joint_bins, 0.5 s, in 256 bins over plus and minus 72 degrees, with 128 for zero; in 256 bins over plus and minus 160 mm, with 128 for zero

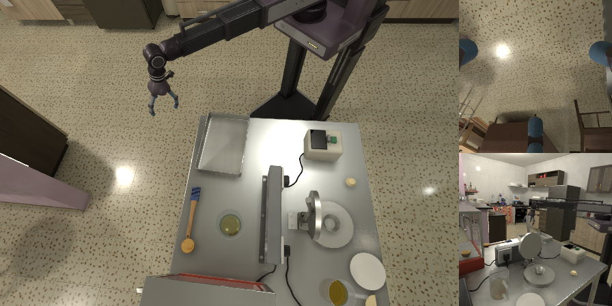R joints 9 137 163 0 -76 -94, 840 -125 112, 24 -3 -97, 10 100 -1, 110, tips 0 -65 147, 53 31 147, -53 31 147. Torso joints 751. Camera 969 620 922, -23 -39 -89, -78 63 -7

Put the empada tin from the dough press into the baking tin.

115 77 76 127 164 161 152 128 135 128 119 122 127 137 122 127 128
